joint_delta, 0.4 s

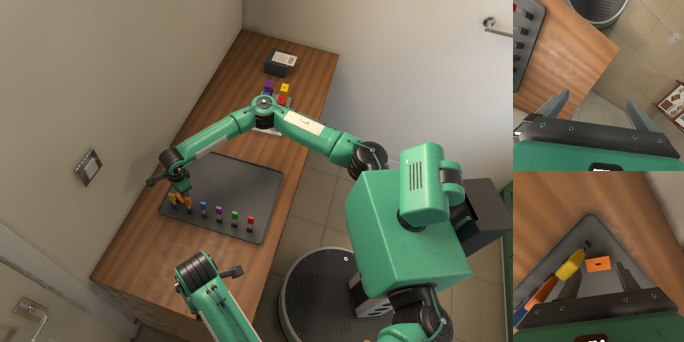R joints 87 42 -91 74 -92 86 -4, 708 -332 875, -1 0 -100, 58 -82 0, 65. L joints 109 29 -92 88 106 -98 60, 618 117 1092, 0 0 -100, 0 100 0, 110. Torso joints 572. Base. Camera 558 349 2052, -11 -54 -84, -99 11 6

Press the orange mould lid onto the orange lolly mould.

R498501500502499497500500
